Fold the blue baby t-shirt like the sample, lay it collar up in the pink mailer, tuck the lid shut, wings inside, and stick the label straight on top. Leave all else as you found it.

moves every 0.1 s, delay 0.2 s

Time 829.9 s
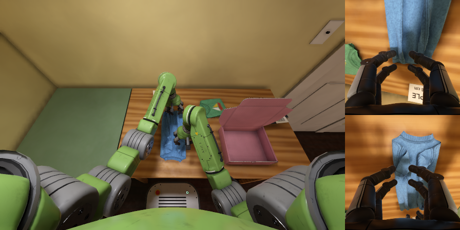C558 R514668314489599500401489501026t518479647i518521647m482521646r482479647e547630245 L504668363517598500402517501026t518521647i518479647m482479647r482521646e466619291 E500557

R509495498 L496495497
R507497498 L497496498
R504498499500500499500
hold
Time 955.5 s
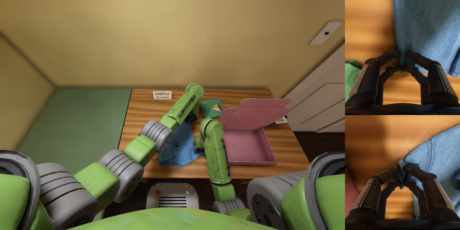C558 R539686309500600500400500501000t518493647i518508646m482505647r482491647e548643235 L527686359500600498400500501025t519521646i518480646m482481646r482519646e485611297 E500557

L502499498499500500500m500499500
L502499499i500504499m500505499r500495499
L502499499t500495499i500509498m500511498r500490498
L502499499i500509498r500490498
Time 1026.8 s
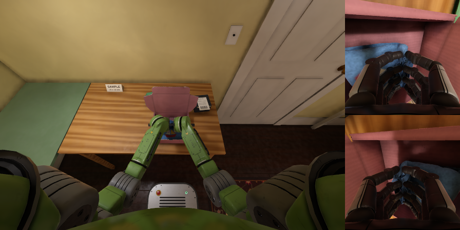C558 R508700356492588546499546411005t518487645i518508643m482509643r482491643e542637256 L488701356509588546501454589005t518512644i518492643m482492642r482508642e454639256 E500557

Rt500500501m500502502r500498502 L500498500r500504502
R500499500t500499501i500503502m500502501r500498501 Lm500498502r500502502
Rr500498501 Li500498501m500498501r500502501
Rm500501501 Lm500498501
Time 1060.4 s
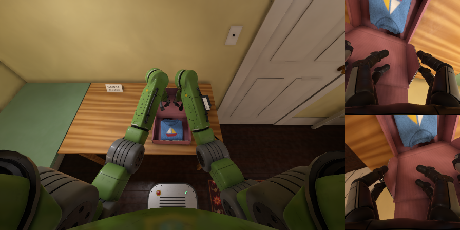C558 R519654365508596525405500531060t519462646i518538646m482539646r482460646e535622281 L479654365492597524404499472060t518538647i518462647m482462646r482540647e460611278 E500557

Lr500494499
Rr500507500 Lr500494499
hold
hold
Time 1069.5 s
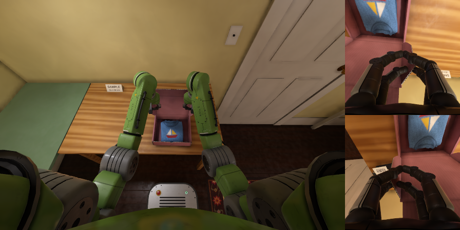C558 R526654362501597525400500507000t519495645i518505646m482493641r482477644e540624277 L472654362499597526400500496000t518505644i518496644m482507640r482522644e456614273 E500557

Rm500506503 Lt500502500i500499500m500493504r500509502
Lt500502500i500498501
Rt500501500m500501501 Lt500502500
hold
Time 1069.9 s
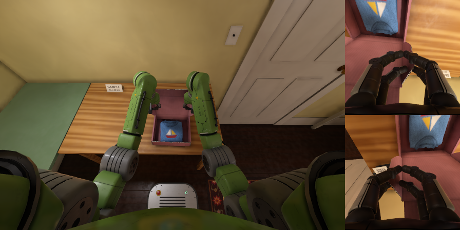C558 R526654362501597525400500507000t519492645i518506645m482499644r482471646e540624277 L472654362499597526400500496000t518509645i518494645m482501644r482530646e456614273 E500557

Lt500492496i500512494m500509495r500489498
Rt500502499 Lt500481490i500526483m500523484r500472491
Rt500498501i500502502m500505502r500502501 Lt500475485i500533475m500531476r500463484
Rt500500501i500500502r500499501 Lt500481489i500526482m500519485r500476490
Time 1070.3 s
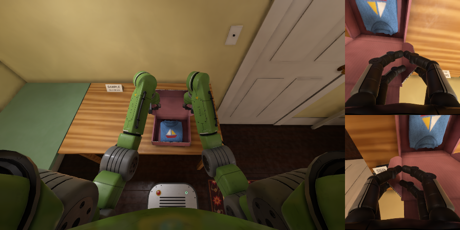C558 R526654362501597525400500507000t519492645i518506645m482499644r482470646e540624277 L472654362499597526400500496000t518507644i518496644m482506641r482525645e456614273 E500557

Ri500500501 Lt500489494i500517490m500511493r500488496
Rt500502500i500498500 Lt500496497i500507496m500501499r500499500
Rt500500499i500497498m500498499r500504499 Lt500503501i500497501m500492504r500509502
Rt500511494i500481490m500482491r500522494 Lt500503501i500497501r500509502
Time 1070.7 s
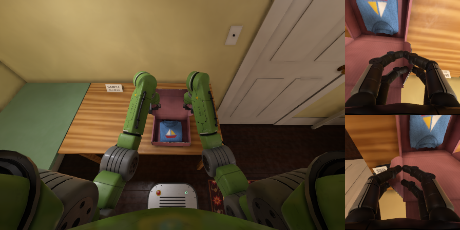C558 R526654362501597525400500507000t519492646i518507647m482503646r482469647e540624277 L472654362499597526400500496000t518507644i518496644m482507641r482524644e456614273 E500557

Rt500521487i500468478m500469479r500536485
Rt500525484i500464473m500467474r500539481 Lt500495497i500508496m500506497r500492498
Rt500518489i500473482m500479485r500524490 Lt500483491i500523486m500522486r500474492
Rt500510494i500483490m500488493r500513496 Lt500476485i500532476m500531476r500463484
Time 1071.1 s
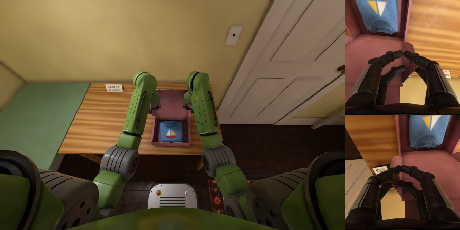C558 R526654362501597525400500507000t519494645i518503645m482495642r482481644e540624277 L472654362499597526400500496000t518508644i518495644m482503643r482528645e456614273 E500557

Rt500503498i500493496m500497499r500503500 Lt500481489i500526483m500520485r500474490
Rt500498500i500501500m500504502r500496502 Lt500489493i500517490m500512492r500485495
Rt500498500m500503501 Lt500496497i500508496m500504497r500497499
Lt500503501i500498502m500495503r500507502
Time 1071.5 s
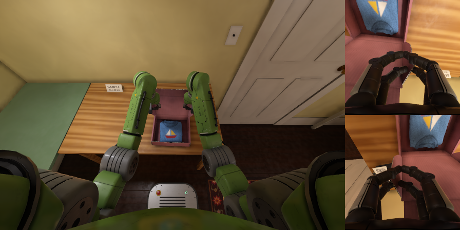C558 R526654362501597526400500507000t519491645i518505645m482497644r482478646e540624277 L472654362499597526400500496000t518507643i518496643m482507641r482522644e456614273 E500557

Rt500501500i500498499m500499500r500501500 Lt500504502i500495503m500493504r500509502
Rt500512494i500483490m500484491r500518494 Lt500503501i500495502
Rt500522486i500470478m500472479r500532484 Lt500499500i500499500m500497501r500502500
Rt500523485i500468476m500471476r500534482 Lt500487494i500517490m500514491r500483495
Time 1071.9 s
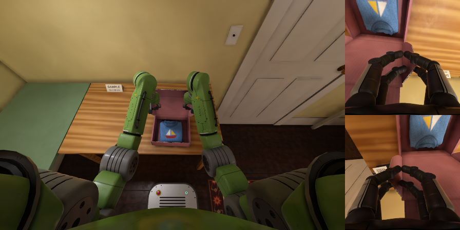C558 R526654362501597525400500507000t519492645i518504645m482497644r482478646e540624277 L472654362499597526400500496002t518511645i518493645m482501644r482530646e456614273 E500557

Rt500515491i500477485m500479485r500524490 Lt500477487i500531479m500528479r500467487
Rt500511494i500483490m500486491r500516494 Lt500477486i500532477m500528478r500465485
Rt500521488i500470479m500474480r500529486 Lt500485492i500522487m500516489r500480493
Rt500524486i500468476m500472477r500532483 Lt500492496i500513494m500508495r500491498
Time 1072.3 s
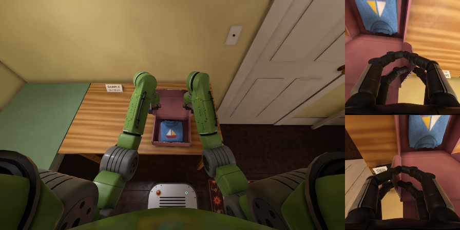C558 R526654362501597525400500507000t519493643i518503644m482495643r482481644e540624277 L472654362499597526400500496000t518506643i518496643m482506641r482522644e456614273 E500557

Ri500467476 Lt500499499i500503499m500500501r500502500
Lt500504501i500496502m500493504r500509502
R500499499501500500500t500524486 Lt500504501
Ri500466476
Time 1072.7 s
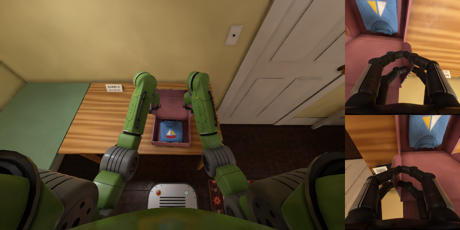C558 R526654362501597525400500507000t519494644i518503644m482495642r482481644e540624277 L472654362499597526400500496000t518508644i518495644m482505642r482525645e456614273 E500557

Lt500490496i500513494m500511494r500487497
Lt500479489i500528482m500525482r500470489
Rt500525486i500465475 Lt500475485i500533476m500530476r500463484
Lt500483490i500524484m500518486r500477491
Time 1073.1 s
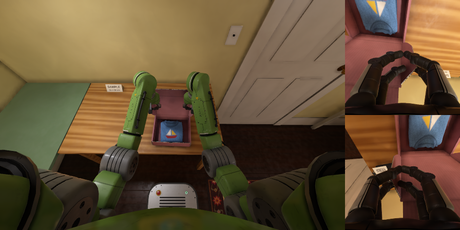C558 R526654362501597526400500507000t519494644i518503644m482495642r482481644e540624276 L472654362499597526400500496000t518506643i518496643m482507641r482523644e456614273 E500557

Rr500531484 Lt500491495i500515492m500510494r500489497
Lt500498499i500505498m500501499r500499500
Ri500464474 Lt500505502i500496502m500493504r500509502
Rt500522486i500467477m500475480r500529485 Lt500506502i500494503m500491504
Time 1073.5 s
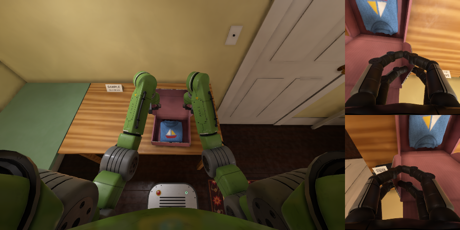C558 R526654362501597526400500507000t519495645i518504645m482495642r482481644e540624276 L472654362499597526400500496000t518507643i518496643m482506641r482523645e456614273 E500557

Rt500505495i500486491m500495494r500515494 Lt500515503i500483504m500480505r500509501
Rt500480501i500518501m500527503r500493501 Lt500526502i500471503m500468504r500508501
Rt500472502i500534502m500536504r500481502 Lt500528501i500468501m500465502r500507501
Rt500471503m500541504r500477503 Lt500519500i500477499r500505500
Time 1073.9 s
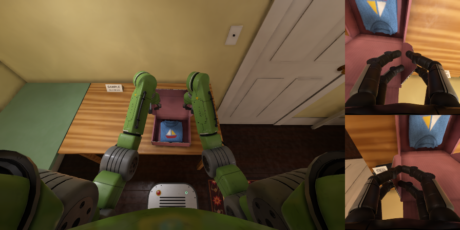C558 R526654362501597526400500507006t519486645i518508644m482505643r482480644e540624276 L472654362499597526400500496036t518528647i518476648m482482647r482535647e456614273 E500557

Rt500482501r500483502 Li500489499
Rm500513500r500494500 Lt500501500i500497499m500494499
Rm500504500
Rr500501500 Li500501500
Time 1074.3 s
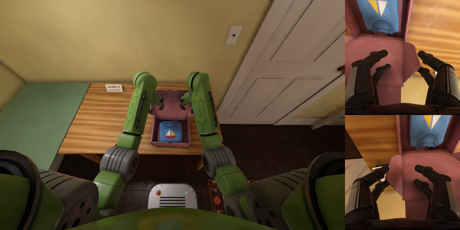C558 R526654362501597526400500507058t519462647i518537647m482538646r482461647e540624276 L472654362499597526400500496065t518541646i518460647m482463647r482538647e456614273 E500557

Lt500499500i500501500
Lt500499500
Li500501500
Lt500499500
Lt500499500i500502500
hold
R499499499500502500500 L502499499500498500500t500499500i500501500
R498499499500504500500 L503499499500496500500
R497499500500504500500 L503499500500496500500r500499500
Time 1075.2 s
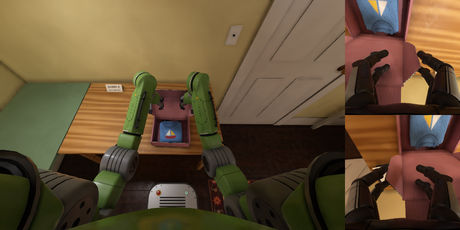C558 R526654362502597526400500509060t519461647i518537647m482538646r482462647e540624277 L472654362499597526400500494061t518539647i518462647m482462647r482539646e456614273 E500557

R498499500500504500500 L502499500500496500500
R498499500500504500500 L502500500500496500500
R498500500500503500500 L502500500500496500500
R498500500500503500500 L503499500500497500500
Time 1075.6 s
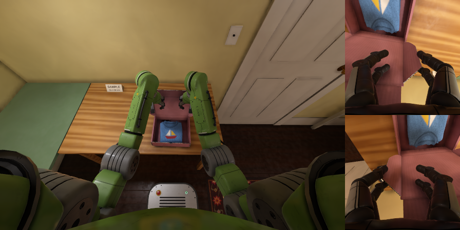C558 R525654363503597526401500515060t519461647i518537647m482538646r482462647e539624277 L473654363497597525401500488061t518538647i518462647m482462647r482539646e457613274 E500557

R498500500500504500500 L503499500500497500500r500498500
R498499500500504500500 L502499500500497500500
R498499501500503500500 L502499500500497500500
R498499501500503500500 L502500500500496500500
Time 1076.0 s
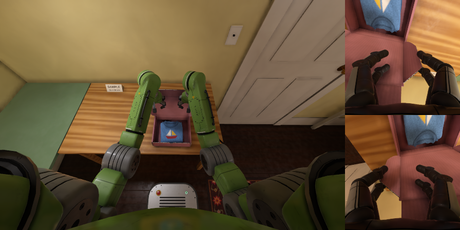C558 R524654363505597525402500519060t519461647i518537647m482538646r482461647e538624278 L474654363496597525401500484061t518538647i518462647m482462647r482539647e457612275 E500557

R498499501500503500500 L502500501500496500500r500498500
R498499501500504500500 L502499501500497500500
R498499501501504500500r500501500 L502499501500497500500
R498499501501503500500m500502501 L502500501500496500500r500497500
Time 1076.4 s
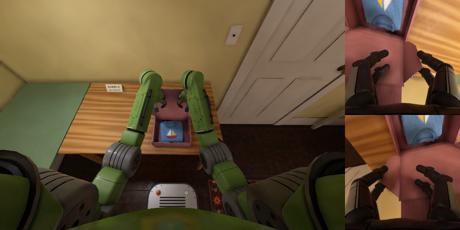C558 R523654364506597525403500524060t519461647i518537647m482537646r482461647e538623279 L475654364495597525402500479061t518538647i518462647m482462647r482539647e458612276 E500557

R498499501500503500500r500501499 L502500500500496500500
R498499501500504500500 L502499500500497500500
R499500500500504500500m500503500r500502499 L501499501501498500500
R499500500
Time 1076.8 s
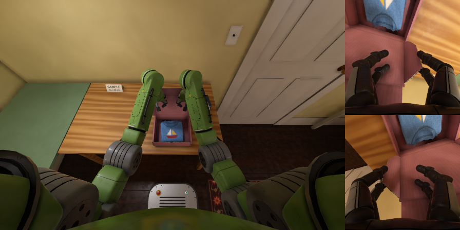C558 R522654365508597525405500530060t519461647i518537647m482537647r482461646e537623280 L475654365493597524404500473061t518538647i518462647m482462647r482538647e459611277 E500557

Rm500503500 L501499499500499500500
R500499499 Lr500497500
hold
Rm500503500r500502500 L500500499
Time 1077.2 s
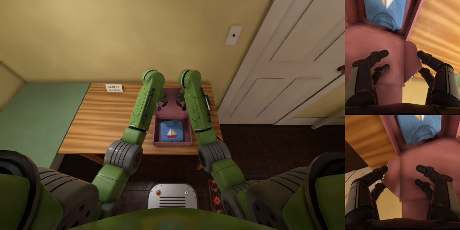C558 R522654365508597525405500531060t519461647i518537647m482538647r482462646e537623281 L476654365493597524404500472061t518538647i518462647m482462646r482538647e459611278 E500557

Rr500501501
R499499499m500503500
R497499499 L502499499
R496500499r500502500 L504499499
R496500499 L505500499
R495500499 L505500499
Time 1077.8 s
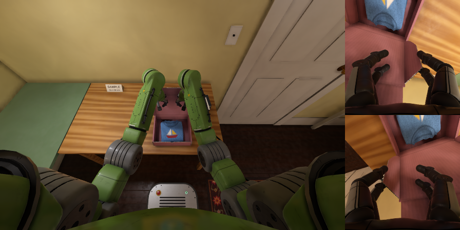C558 R521654365508597525405500531060t519461647i518537647m482539647r482461647e536623281 L476654365493597524404500472061t518538647i518462647m482462646r482538647e459611278 E500557

R495499499m500501500 L505499499
R495499499m500499500r500504500 L505499499
R495500499500499500500 L505499499500501500500
R495500498m500498500r500505499 L505499499r500495499
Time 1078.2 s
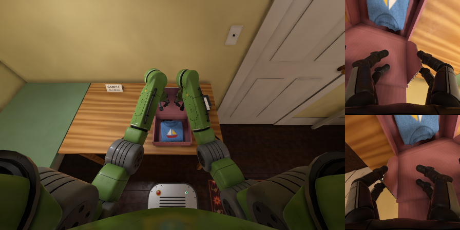C558 R519654365508597525405500531060t519461647i518537647m482540647r482460647e536622281 L478654365493597524404500472061t518538647i518462647m482462646r482539647e460611278 E500557

R496499498r500506499 L505499499
R497499499r500507499 L504499499
hold
R499499499r500507499 Lr500494500
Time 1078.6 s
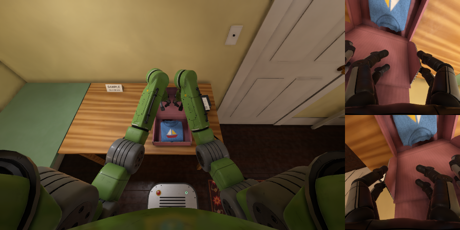C558 R518654365508597525405500530060t519461647i518537647m482538647r482460647e535622281 L480654365493597524404499473061t518538647i518462647m482462646r482540647e461610278 E500557

Rr500508499 Lr500493500
hold
hold
Rr500508500 Lr500493499
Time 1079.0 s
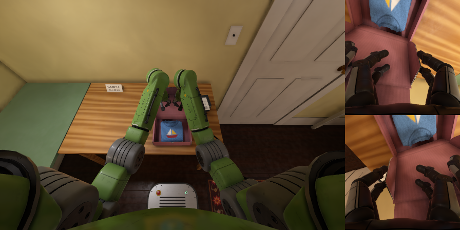C558 R518654365508597525405500530060t519461647i518537647m482538647r482461646e535622281 L480654365493597524404500473061t518538647i518462647m482462646r482539647e461610278 E500557

Lr500493499
R499500497501499500500 L501500496501501500500r500492499
R500500493502499500500 L501500493502502500500
R500501489503498500500 L501501489503502499500
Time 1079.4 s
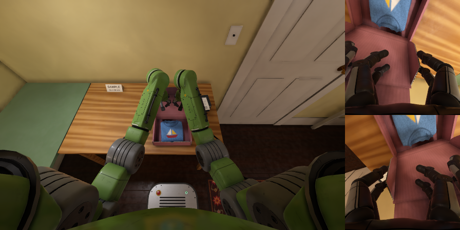C558 R517654365508596525405500530060t519461647i518537647m482538647r482462647e535623281 L480654365493597525404500473061t518538647i518462647m482462646r482538647e461611277 E500557

R500502485504497500500 L500502485504502499500
R500503483506497500500 L500503483506503500500
R499504483508497500500r500506499 L500504483508503500500
R499505483508497500500 L500505483509503500500
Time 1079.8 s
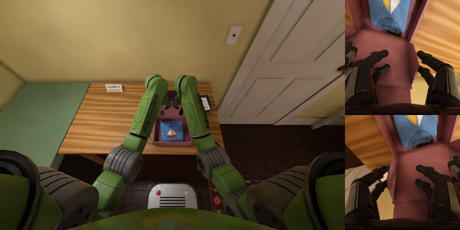C558 R518655360507595531404498526060t519461647i518537647m482538647r482463647e537627273 L480655360494595531403502476061t518538647i518462647m482462646r482538647e458615269 E500557

R500506483508497500500 L500506483509503500500
R500507484509496500500 L500507484509503501500
R500507485509497500500 L500507485509503501500r500494499
R500508485509497499500 L500508485509504501500
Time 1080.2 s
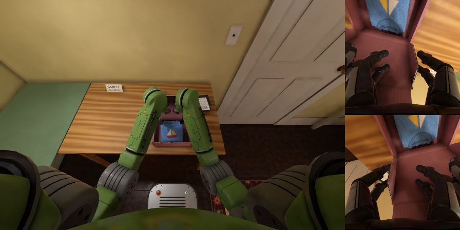C558 R518658353505589545402495521060t519461647i518537647m482538647r482463646e540633261 L480658353496589545402505482061t518538647i518462647m482462646r482537646e455620257 E500557

R500509485509497499500r500505499 L500509485509504501500
R500509485509497500500 L500509484509503501500r500495500
R500510485509497500500 L500510485509503501500
R500510485509497499500r500504500 L500510486509503501500r500496500
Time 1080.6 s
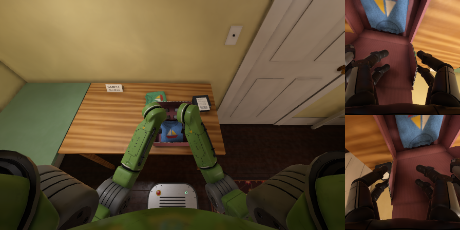C558 R518661347504582557401494516060t519461647i518537647m482538647r482463646e545638249 L480661347497582557401505487061t518538647i518462647m482462646r482537646e450625245 E500557

R500511486509497499500 L500510486509503501500
R500509489508497499500 L500509488508502501500
R500507491506498499500 L500507491506502501500
R500504494504499499500r500500501 L499504495r500499500
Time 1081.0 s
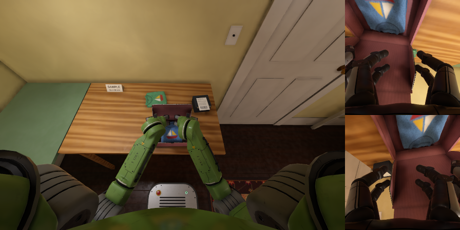C558 R518665343503575566401494511060t519461647i518537647m482538647r482466646e551640238 L480665343498575566401505491061t518538647i518462647m482462646r482534646e444627235 E500557

Rr500497500 Lr500503500
Rr500496500 L500501499501500500500r500504500
hold
hold
